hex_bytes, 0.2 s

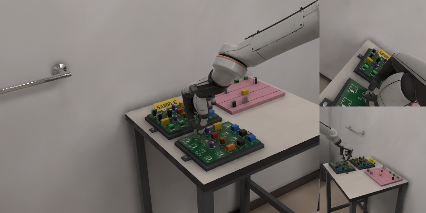R 69 597 1056, -3 100 4, -48 -5 87, 2, tips 21 50 177, 22 83 178, 9 64 89, -14 61 80, -31 59 72. Base. Camera 654, -4 44 90, 100 8 0

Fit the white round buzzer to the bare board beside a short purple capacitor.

8017FA8048017F9816FFF800800800800800800800800800800800800800800800800800800
